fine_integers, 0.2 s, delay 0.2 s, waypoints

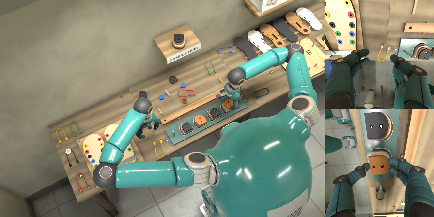R 344 -119 78, 1 0 -100, 100 1 1, 42, tips 0 -31 145, 12 28 147, -12 29 146. L 371 303 143, 0 0 -100, -3 -100 0, 48, tips 0 33 146, 12 -32 147, -12 -32 147. Base. Camera -216 453 1475, 44 -17 -88, -46 -88 -6
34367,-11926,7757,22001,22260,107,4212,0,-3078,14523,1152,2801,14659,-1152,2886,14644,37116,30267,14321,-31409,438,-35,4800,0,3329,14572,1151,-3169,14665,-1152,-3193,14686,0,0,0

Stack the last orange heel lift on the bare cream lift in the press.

34454,-11961,7095,21823,22367,55,2763,0,-2099,14301,1152,2106,14498,-1151,2135,14475,37140,30254,14305,-31276,429,-73,4864,0,3305,14570,1151,-3189,14664,-1152,-3238,14684,0,-32,0
